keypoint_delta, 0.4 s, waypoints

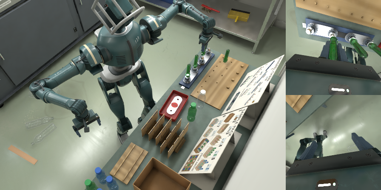R -358 1151 643, 0 100 0, -83 0 -56, 110. L 349 1180 1256, -1 100 0, -59 0 -81, 24. Base. Camera 1350, -5 80 60, 100 6 0

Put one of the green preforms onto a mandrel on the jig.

R500500500 L501503504502500505496500497
